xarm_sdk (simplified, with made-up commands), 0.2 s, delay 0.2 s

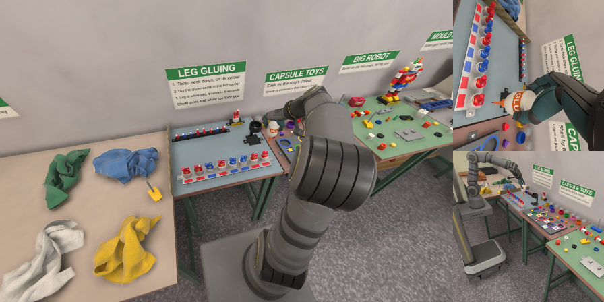R 469 -176 1006, 24 -24 -94, 71 70 0, 39, tips 13 12 105, 18 64 105, 4 64 105. Base. Head -15 48. Camera 15 138 1443, 65 -17 -74, -26 -97 0
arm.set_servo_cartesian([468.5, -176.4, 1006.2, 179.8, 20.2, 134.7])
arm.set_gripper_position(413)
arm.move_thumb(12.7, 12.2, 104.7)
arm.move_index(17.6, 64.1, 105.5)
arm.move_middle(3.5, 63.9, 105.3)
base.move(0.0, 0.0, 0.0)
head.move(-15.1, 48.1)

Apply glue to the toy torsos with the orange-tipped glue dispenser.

arm.set_servo_cartesian([471.3, -176.2, 1014.1, 179.8, 20.2, 134.6])
arm.set_gripper_position(260)
arm.move_thumb(14.5, 34.0, 100.6)
arm.move_index(17.0, 50.8, 103.1)
arm.move_middle(3.9, 56.1, 103.3)
base.move(0.1, -0.1, 0.0)
